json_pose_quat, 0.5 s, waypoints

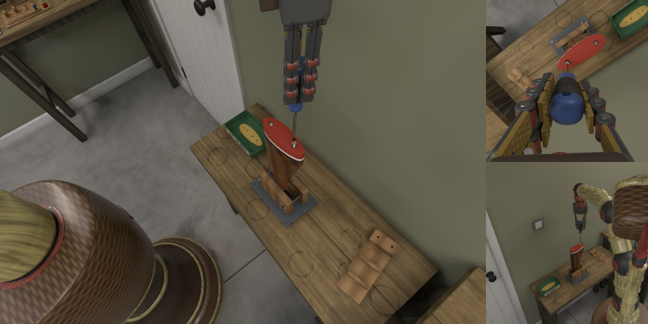R 542 -358 510, 0 0 -100, 74 67 0, 30. Base. Camera 267 -521 813, 32 40 -86, 62 -78 -13
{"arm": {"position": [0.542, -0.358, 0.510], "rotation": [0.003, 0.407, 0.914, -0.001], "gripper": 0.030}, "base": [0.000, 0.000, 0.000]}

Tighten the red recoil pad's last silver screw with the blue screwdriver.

{"arm": {"position": [0.542, -0.358, 0.500], "gripper": 0.000}}
